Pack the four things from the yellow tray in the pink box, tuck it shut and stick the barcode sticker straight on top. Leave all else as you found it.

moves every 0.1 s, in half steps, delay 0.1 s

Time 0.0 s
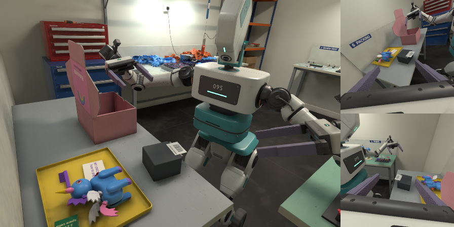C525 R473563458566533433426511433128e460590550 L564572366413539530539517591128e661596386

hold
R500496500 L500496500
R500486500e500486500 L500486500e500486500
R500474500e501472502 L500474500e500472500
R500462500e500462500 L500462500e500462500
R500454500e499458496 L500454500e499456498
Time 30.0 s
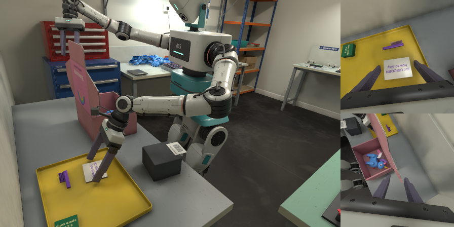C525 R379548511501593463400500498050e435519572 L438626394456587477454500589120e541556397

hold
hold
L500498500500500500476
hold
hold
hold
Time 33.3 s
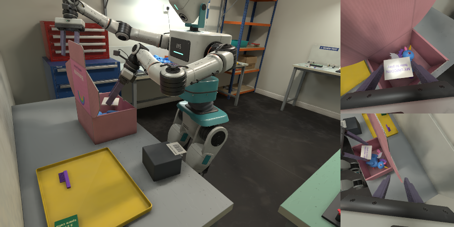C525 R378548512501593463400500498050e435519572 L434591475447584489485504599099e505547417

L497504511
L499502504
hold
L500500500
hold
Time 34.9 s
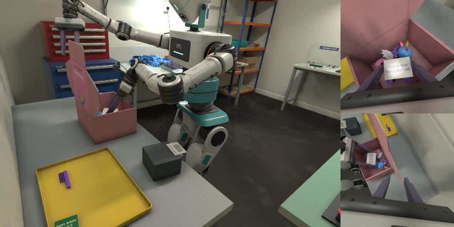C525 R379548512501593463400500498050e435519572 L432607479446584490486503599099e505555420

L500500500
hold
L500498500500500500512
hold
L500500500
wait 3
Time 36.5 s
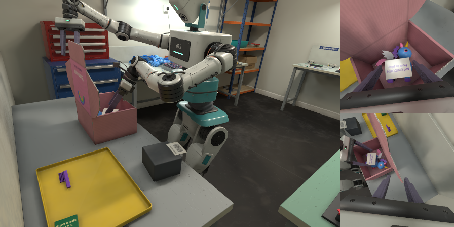C525 R379548512501593463400500498050e435519572 L432603479446583490486503599111e505553420

L524438447499490504500
L530444426497490505500
L535456414499492504500
L532472405499492504500
L528488400499492504500
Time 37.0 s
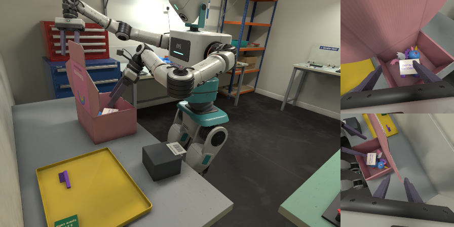C525 R379548512501593463400500498050e435519572 L439587463443581486480503598111e514546409

L526502398499494504500e590492446
L521510397499494504500
L514514395499494502500
L511520397501494502500
L509522397499494504500
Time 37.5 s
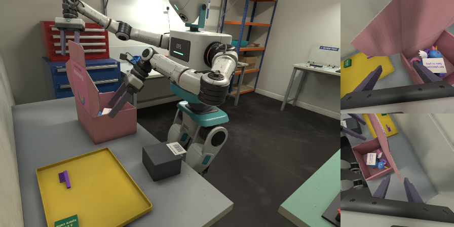C525 R379548511501593463400500498050e435519572 L445587438441579482474502597111e538545395

L507524398499494504500
L504526396499494504500
L502526397499492502500e550494493
L502526397499492502500e543494496
L500526398499494504500e533496498
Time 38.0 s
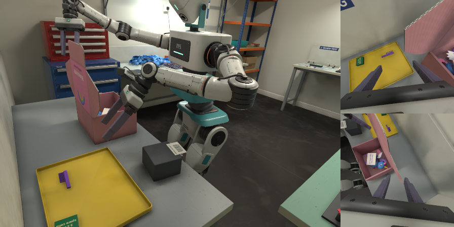C525 R379548511501593463400500498050e435519572 L447594406440577478468501595111e557545391

L498528398499494504500e523498499
L496526397499492504500
L496526397499492504500
L494524397497494505500
L494524397497494505500
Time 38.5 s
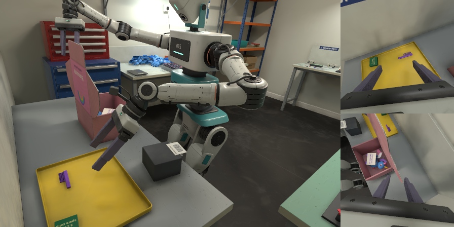C525 R379548512501593463400500498050e435519572 L446601380439575475462500593111e562544391

L492524398499492502500
L490524398499492502500
L491524402497492505500
L493518421497492505500
L495512443499494502500
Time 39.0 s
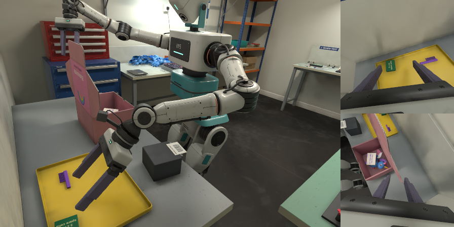C525 R378548512501593463400500498050e435519572 L444608349438572469456500590111e557548392

L496506468
L498502486
L497500497
hold
L500500500
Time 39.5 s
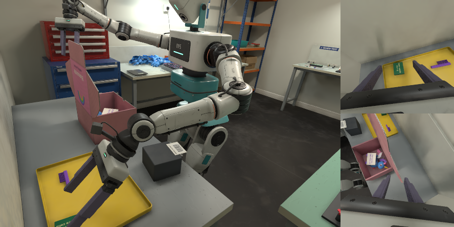C525 R379548512501593463400500498050e435519572 L443610340438571467454500589111e553549392

hold
L500502500500500500460
L496512499500500500460
L491526497500500500460
L488536495500500500463
L484538496
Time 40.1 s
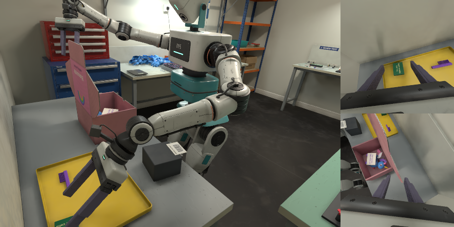C525 R379548512501593463400500498050e435519572 L442613340438571467453500589084e551551393

L486534496
L491530497
L493526498
L494524495
L495520497500502500500
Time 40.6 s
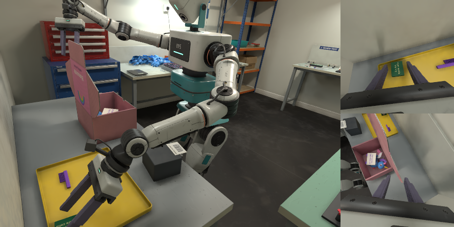C525 R379548512501593463400500498050e435519572 L439622339437571467454500589069e545555395

L497516497
L498508499
hold
hold
L500500500498500501474
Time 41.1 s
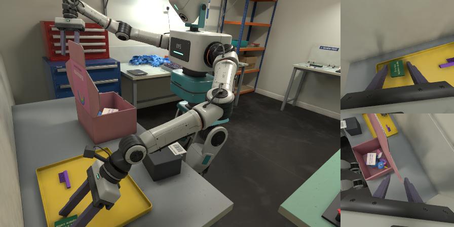C525 R379548512501593463400500498050e435519572 L438625338437571468454500589069e543557396

hold
hold
hold
hold
hold
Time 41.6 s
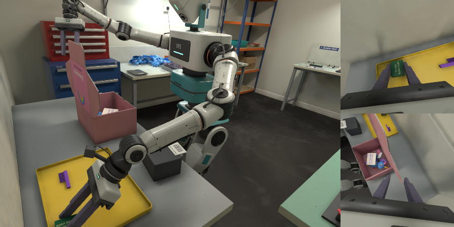C525 R379548512501593463400500498050e435519572 L438625338437571467454500589045e543557396

L500500500500500500496
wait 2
L502488499e505486494
L503476503
L503460518500510500500
L507448536500522500500
L514442559500530500500
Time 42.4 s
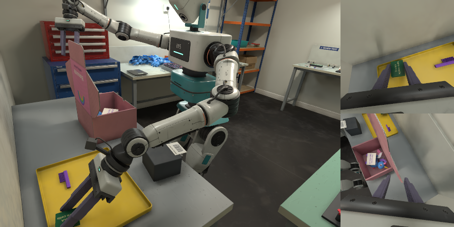C525 R378548512501593463400500498050e435519572 L439619341436570470459501591045e546554395

L517446583500532500500
L516450595502530499500
L517454599501528498500
L517458599501526498500
L516462602502522499500
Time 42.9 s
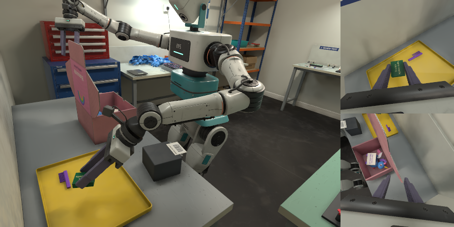C525 R379548512501593463400500498050e435519572 L444605364431571488485501599045e561547391

L516464602502520499500
L516464602499520498500
L514466602499518498500
L510468602500516500500
L508468602502516499500
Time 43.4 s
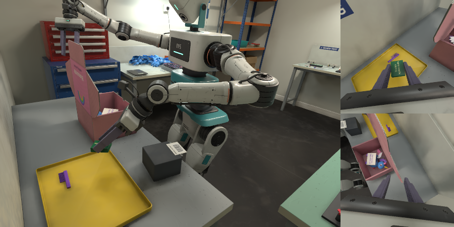C525 R379548512501593463400500498050e435519572 L448595392430572500503502600045e570542391

L508470602502514499500
L504472603500514500500
L500472602500514500500e480498498
L495474602500514500500e468498497
L494478604498516501500e460500498
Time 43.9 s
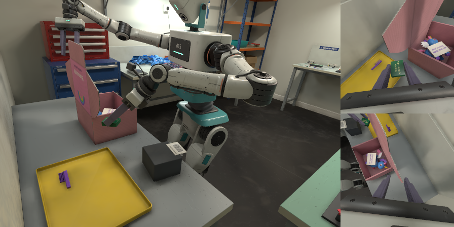C525 R379548512501593463400500498050e435519572 L449587420431572510516502599045e568541390

L489480603499516502500e452506500
L483480603501516502500
L477484603501518502500
L475490604499520502500
L470496601499522504500
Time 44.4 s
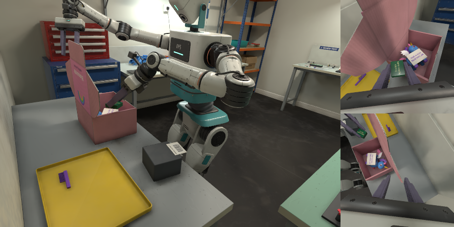C525 R379548511501593463400500498050e435519572 L446582446432571519530503595045e552543391

L465504598499522504500
L463518591501522504500
L465530577499522504500
L478532551499518502500e466516519
L488528522501512502500e490508507
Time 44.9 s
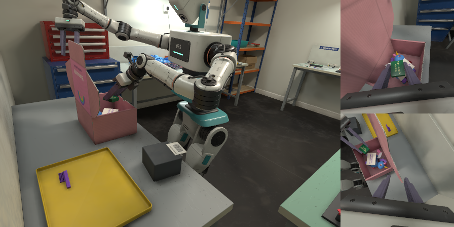C525 R378548512501593463400500498050e435519572 L436587474436569533550506586045e532550398

L495518506
L499510502
hold
hold
L500500500
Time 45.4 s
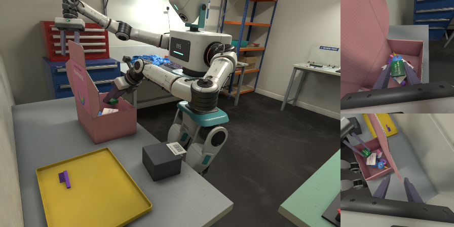C525 R379548512501593463400500498050e435519572 L435590476437569535553506584045e531551399

hold
L500502500
L498516501
L496530501
L495542504
L493550504
L495542504
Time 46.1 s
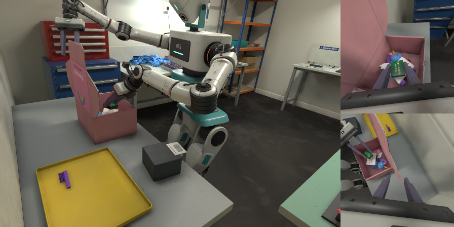C525 R379548512501593463400500498050e435519572 L434598476437569535553506584045e531554400

L496530501
L498520501
L498514501
L500508500
hold
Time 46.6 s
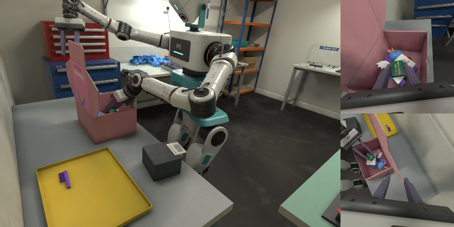C525 R379548512501593463400500498050e435519572 L433605476437569535553506584045e531559402

hold
hold
L500500500500500500512
hold
hold
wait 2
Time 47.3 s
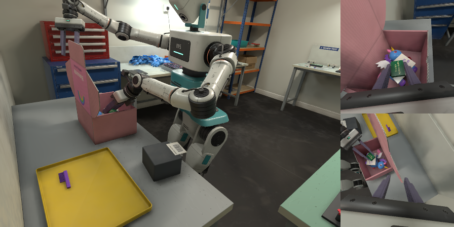C525 R379548512501593463400500498050e435519572 L433605476437569535553506584045e531559402

hold
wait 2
L500494500
L502486499
L504472499
L507452496e499470490
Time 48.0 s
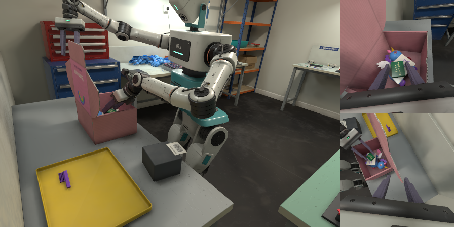C525 R379548512501593463400500498050e435519572 L433603476437569535553506584057e531558402

L512438486499496498500
L519434473501490496500
L528442454503484495500
L535458431503482497500
L537478416505482494500
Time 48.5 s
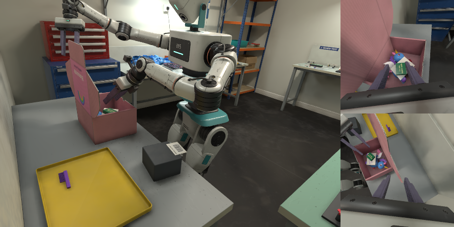C525 R379548512501593463400500498050e435519572 L436589472436570532549505587057e534550397

L534494404505482494500
L526504400505482494500
L519512398507482494500e567482488
L511516397507480494500e556482491
L504522396506480492500
